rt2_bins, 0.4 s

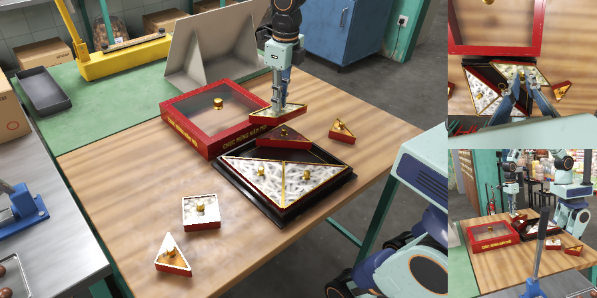R 466 149 132, 0 0 -100, 37 -93 0, 15. Camera -163 701 656, 66 -39 -64, -52 -85 -2

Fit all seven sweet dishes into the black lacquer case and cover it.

0 108 192 126 128 128 137 255
